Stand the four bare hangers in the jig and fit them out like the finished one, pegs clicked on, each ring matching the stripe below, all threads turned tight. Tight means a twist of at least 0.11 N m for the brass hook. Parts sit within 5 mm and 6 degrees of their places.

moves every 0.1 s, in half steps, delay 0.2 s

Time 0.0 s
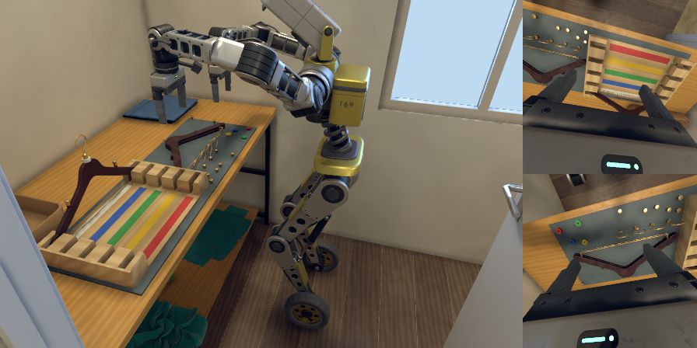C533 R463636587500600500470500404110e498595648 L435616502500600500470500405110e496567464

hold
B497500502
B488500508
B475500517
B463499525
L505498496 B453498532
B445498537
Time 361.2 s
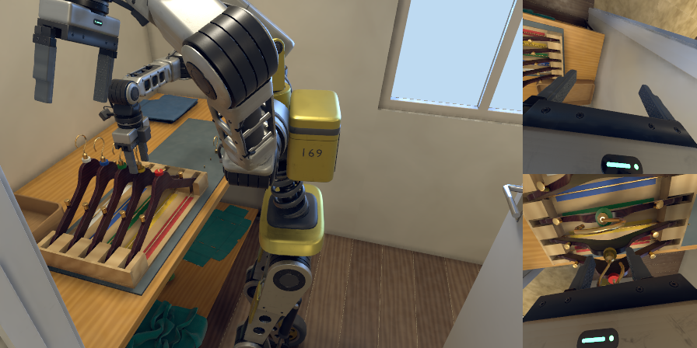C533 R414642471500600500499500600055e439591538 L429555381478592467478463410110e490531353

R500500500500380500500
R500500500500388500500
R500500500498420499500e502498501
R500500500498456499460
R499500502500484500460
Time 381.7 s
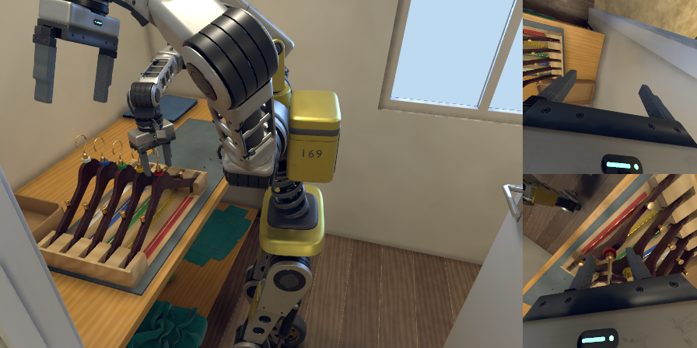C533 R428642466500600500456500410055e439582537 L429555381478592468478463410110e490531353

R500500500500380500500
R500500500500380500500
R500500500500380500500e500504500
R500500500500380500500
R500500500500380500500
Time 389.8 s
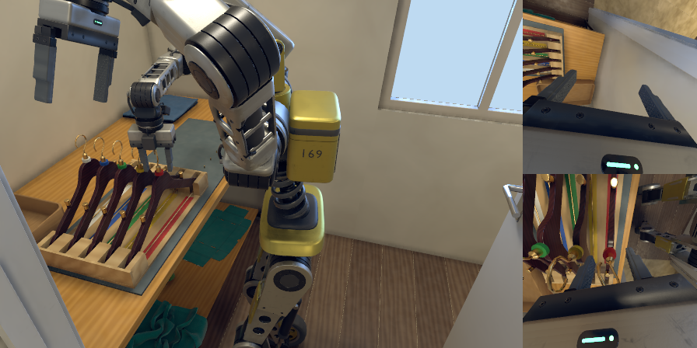C533 R428642466500600500595500533055e439587538 L429555381478592467478463410110e491531353

R500500500500380500500
R500500500500380500500
R500500500500380500500e500502503
R500500500500380500500
R500500500500380500500
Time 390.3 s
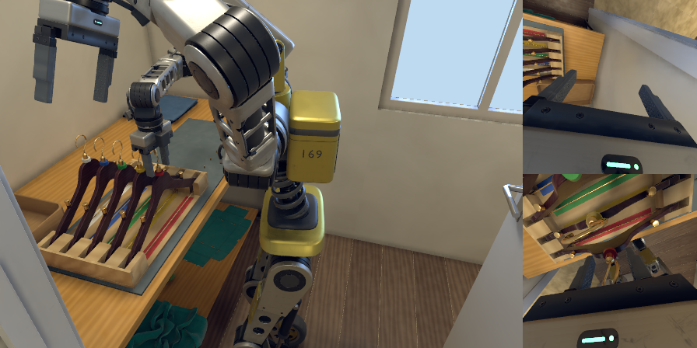C533 R428642466500600500523500597055e439588538 L429555381478592467478463410110e491531354

R500500500500380500500e500502503
R500500500500380500500
R500500500500380500500
R500500500500388500500
R500500500498420499500e500502500
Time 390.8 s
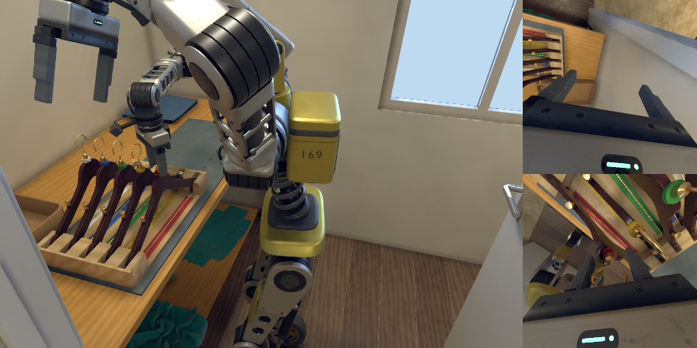C533 R428642466500600500416500554055e439589537 L429555381478592467478463410110e491531354

R500500500498456499460
R500500500500484500460
R500502500500496500460
R500500500500500500475
hold
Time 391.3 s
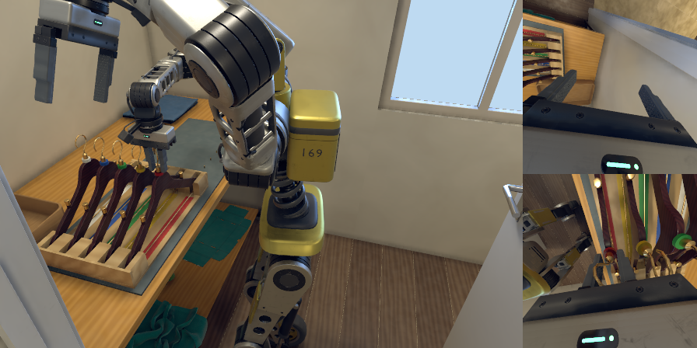C533 R428642466500600500404500527013e439589538 L429555381478592467478463410110e491530353

hold
R500500500500508500500
R500500500500550500500
R500500500500594500500
R500500500500616500500e502488501
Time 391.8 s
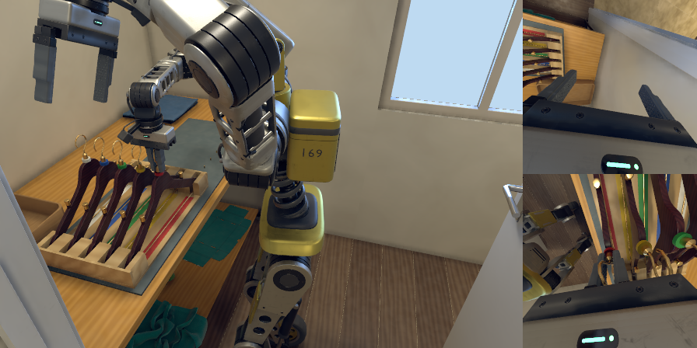C533 R428642466500600500409500542013e439590538 L429555381478592467478463410110e491530353

R500500500502620501500
R500500500502620501500
R500500500500620500500
R499500502500620500500
R500500500500620500500
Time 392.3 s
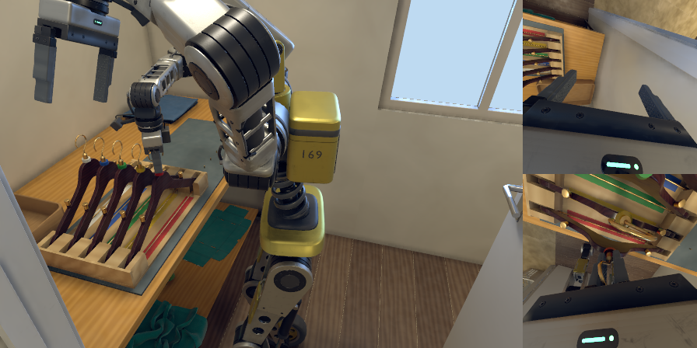C533 R428642466500600500507500600013e439588538 L429555381478592468478463410110e491531354

R500500500500620500500e500490497
R500500500500620500500
R500500500500620500500
R500500500501620498500
R500498500501620498500e500492497
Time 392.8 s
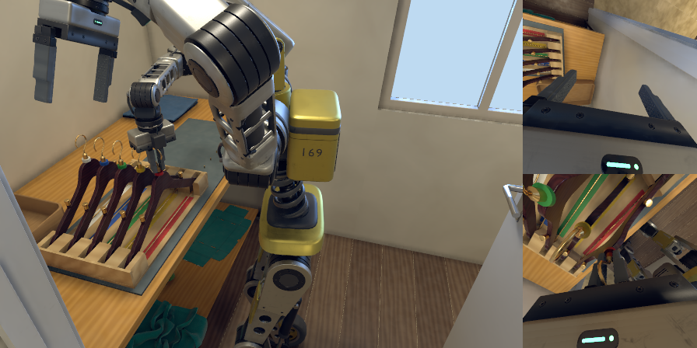C533 R428642466500600500588500547013e439587538 L429555381478592467478463410110e491530353

R502498501500620500500
R502500501502620501500
R500500500500620500500e501488498
R499500502501620498500
R499498502500620500500
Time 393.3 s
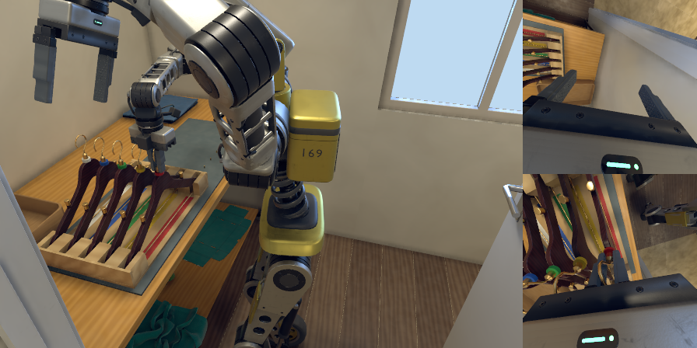C533 R428642466500600500581500441013e439585538 L429555381478592468478463410110e491531353

R500498500500620500500
R500500500500620500500
R500500500500620500500e501486498
R500498500500620500500
R500498500500620500500
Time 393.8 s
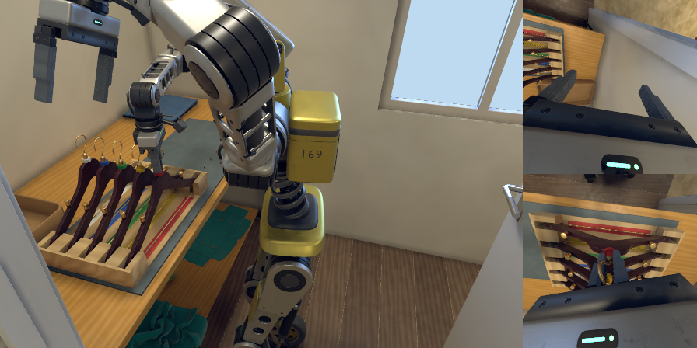C533 R428642466500600500482500402012e439583537 L429555381478592467478463410110e491531354

R500500500500620500500
R500500500500620500500
R500498500500614500500e501486498
R500498500500580500500
R500498500500544500540
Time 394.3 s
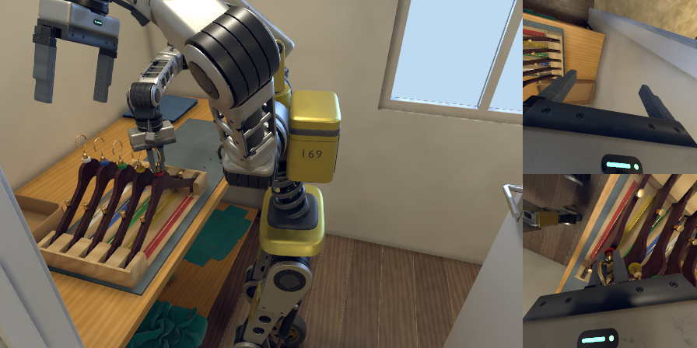C533 R428642466500600500402500479012e439581537 L429555381478592467478463410110e491531353

R500500500500518500540
R500500500500504500525
hold
hold
hold
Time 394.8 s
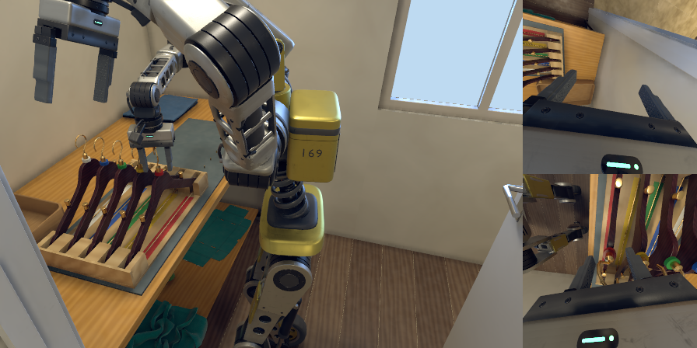C533 R428642466500600500400500492055e440580537 L429555381478592467478463410110e491531353

R500500500500450500500
R500500500500400500500
R500500500500382500500
R500500500500380500500e500502500
R500500500500380500500
R500500500500380500500
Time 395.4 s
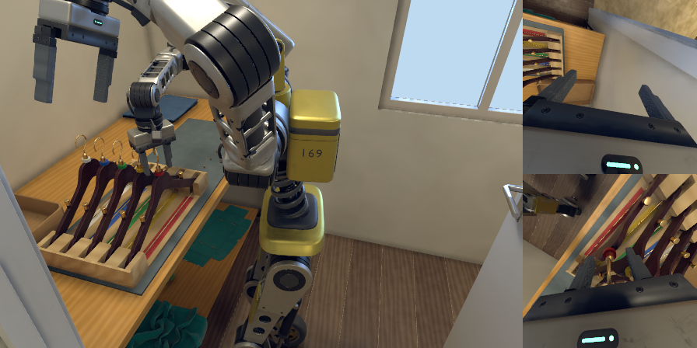C533 R428642466500600500447500415055e439582537 L429555381478592468478463410110e491531353

R500500500500380500500
R500500500500380500500
R500500500500380500500e500500500
R500500500500380500500
R500500500500380500500
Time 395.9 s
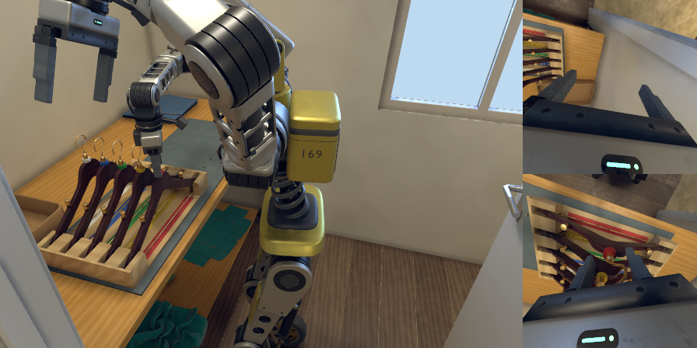C533 R428642466500600500553500415055e439584537 L429555381478592467478463410110e491531354

R500500500500380500500
R500500500500380500500
R500500500500380500500e500500500
R500500500500380500500
R500500500500380500500
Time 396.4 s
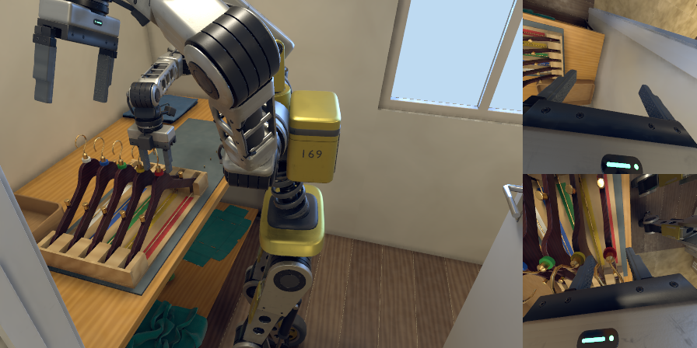C533 R428642466500600500599500511055e439586538 L429555381478592467478463410110e491531354

R500500500500380500500
R500500500500380500500
R500500500500380500500e500500500
R500500500500380500500
R500500500500380500500
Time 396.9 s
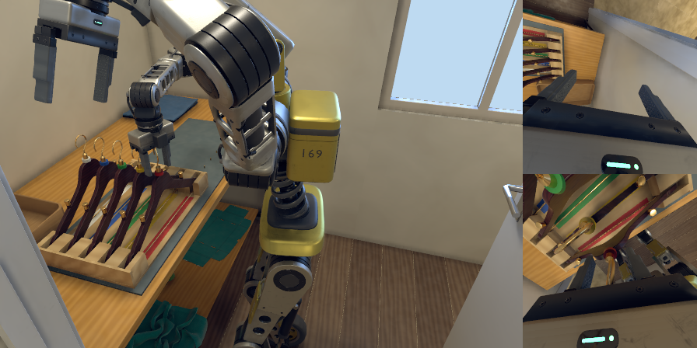C533 R428642466500600500533500594055e439588538 L429555381478592467478463410110e491531353

R500500500500380500500
R500500500500380500500e500502500
R500500500500380500500
R500500500500380500500
R500500500500388500500
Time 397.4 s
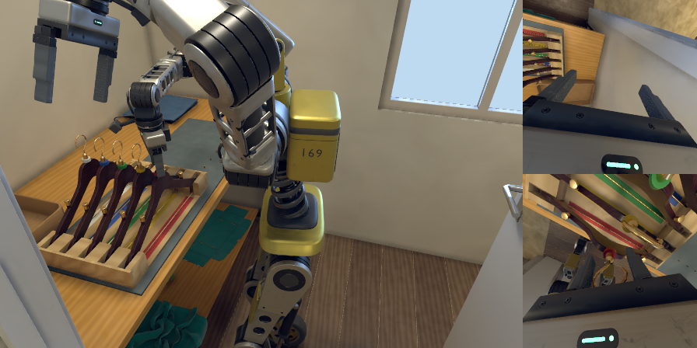C533 R428642466500600500429500571055e439589537 L429555381478592467478463410110e491530353

R500500500498420499500e502498504
R500500500500458500460
R500500500500484500460
R500500500500496500463
R500500500
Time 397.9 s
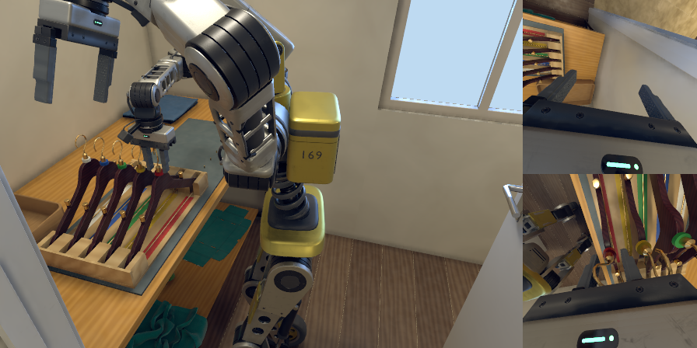C533 R428642466500600500404500527015e439589538 L429555381478592468478463410110e491531354

R500500500500508500500
R500500500500548500500
R500500500500592500500
R500500500500614500500
R500500500500618500500
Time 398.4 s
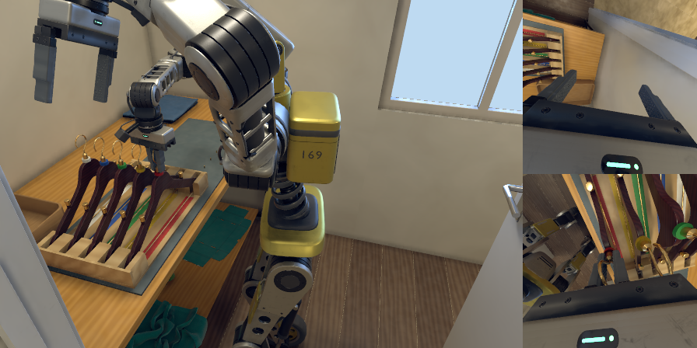C533 R428642466500600500419500559012e439589538 L429555381478592467478463410110e491531354

R500500500500618500500e500492500
R500500500500618500500
R500500500500618500500
R500500500500616500500e500494497
R500500500500616500500
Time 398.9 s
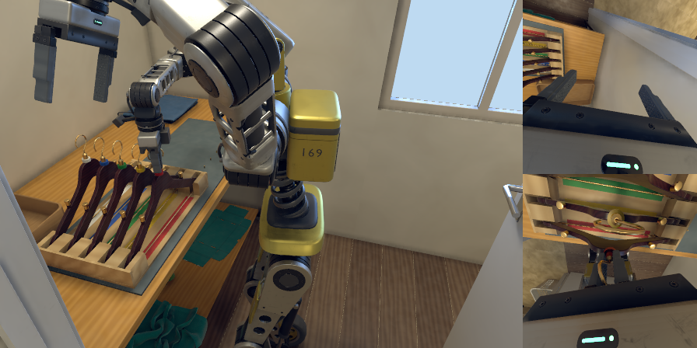C533 R428642466500600500516500599012e439588538 L429555381478592467478463410110e491530353

R500500500500618500500
R500500500500618500500e502490501
R500500500500618500500
R500500500500618500500
R502500501500618500500
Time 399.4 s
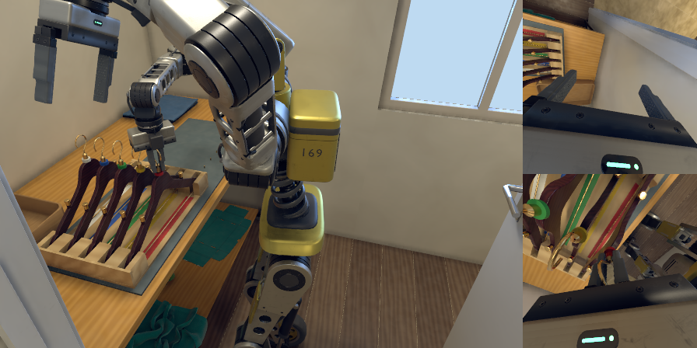C533 R428642466500600500598500521012e439586538 L429555381478592468478463410110e491531353

R499500502500618500500
R499500502500612500500e500494500
R500500500501580498500
R500500500500544500500
R500500500500520500500
